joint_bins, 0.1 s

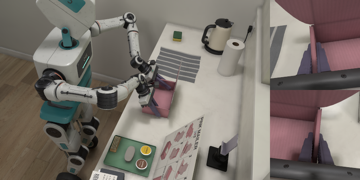R joints 103 11 -117 95 66 -65 98, 566 -31 23, 53 -4 -84, -7 -100 0, 13. L joints 87 48 -112 115 14 -60 97, 598 192 27, 83 -5 -55, -6 -100 0, 9. Torso joints 392. Base. Camera 586 -985 1179, -12 68 -72, 98 21 4

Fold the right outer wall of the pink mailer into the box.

128 127 124 135 110 126 141 23 128 128 128 128 128 128 128 3 128 128 128 128
